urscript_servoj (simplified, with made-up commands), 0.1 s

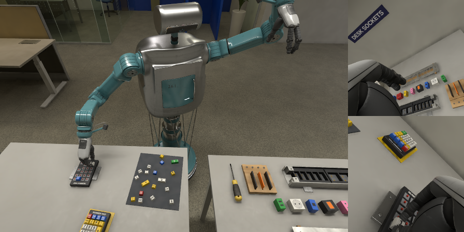R joints -23 38 41 120 39 -74 17, 328 -531 46, 0 0 -100, 90 -43 0, 2, tips 16 35 124, 16 60 125, 6 45 62. L joints 134 55 -66 94 93 -115 40, 397 320 530, 0 0 -100, -100 0 0, 96, tips 15 12 123, 21 -106 124, 4 -106 125. Torso joints 353. Base. Camera 939 -332 819, -69 26 -68, 35 94 0
right: servoj([-0.4041, 0.6629, 0.7072, 2.0996, 0.6878, -1.2989, 0.2930])
right: rq_move(250)
right: set_thumb([0.016, 0.035, 0.124])
right: set_index([0.016, 0.060, 0.125])
right: set_middle([0.006, 0.045, 0.062])
left: servoj([2.3420, 0.9680, -1.1572, 1.6469, 1.6296, -2.0106, 0.6989])
left: rq_move(0)
left: set_thumb([0.015, 0.012, 0.123])
left: set_index([0.021, -0.106, 0.124])
left: set_middle([0.004, -0.106, 0.125])
set_torso([0.353])
set_base([0.000, 0.000, 0.0000])

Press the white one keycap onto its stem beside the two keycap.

right: servoj([-0.4047, 0.6548, 0.6952, 2.0887, 0.6784, -1.2815, 0.2870])
right: rq_move(255)
right: set_thumb([0.018, 0.050, 0.119])
right: set_index([0.018, 0.046, 0.120])
set_base([0.000, 0.000, 0.0003])
